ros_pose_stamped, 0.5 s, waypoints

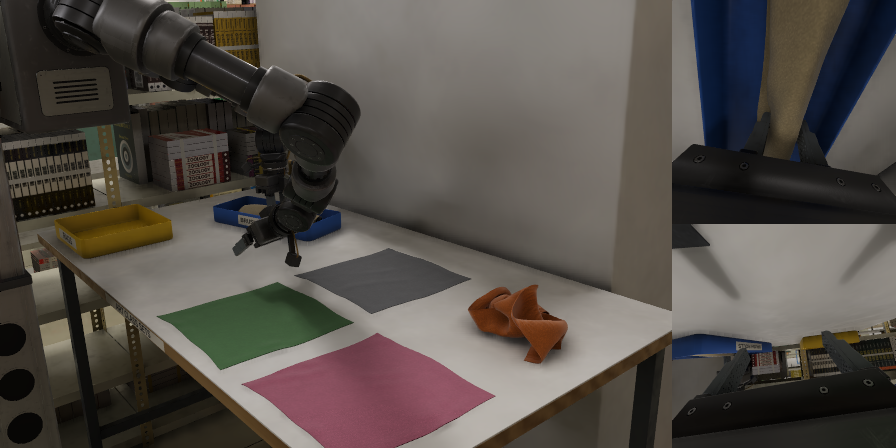R 405 -111 60, 1 84 -55, -100 -4 -8, 101. L 619 148 22, 1 -4 -100, 96 27 0, 35. Base. Camera -282 -1322 514, 57 77 -29, 80 -60 -4
right_pose: {position: {x: 0.4050, y: -0.1108, z: 0.0603}, orientation: {x: -0.646, y: 0.597, z: 0.318, w: 0.353}}
right_gripper: {position: 0.1008}
left_pose: {position: {x: 0.6188, y: 0.1476, z: 0.0222}, orientation: {x: 0.605, y: 0.796, z: -0.014, w: 0.016}}
left_gripper: {position: 0.0354}
base: {forward: 0.0000, left: 0.0000, turn_left: 0.000}

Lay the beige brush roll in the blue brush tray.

right_pose: {position: {x: 0.4052, y: -0.1109, z: 0.0604}, orientation: {x: -0.646, y: 0.597, z: 0.319, w: 0.352}}
left_pose: {position: {x: 0.6153, y: 0.1468, z: 0.0228}, orientation: {x: 0.602, y: 0.792, z: 0.068, w: 0.069}}
left_gripper: {position: 0.0259}
base: {forward: 0.0007, left: 0.0000, turn_left: -0.001}
